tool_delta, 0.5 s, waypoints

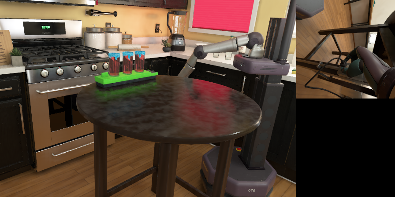R 211 706 1646, -48 75 -46, 67 -2 -74, 10, tips 14 30 124, 15 64 125, 6 45 62, -10 43 56, -22 42 51. Base. Camera 1308, 2 33 94, 100 -6 0

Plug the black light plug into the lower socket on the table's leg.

R483500515500500500490t503524491i504476491m500499501r500500500l501499501
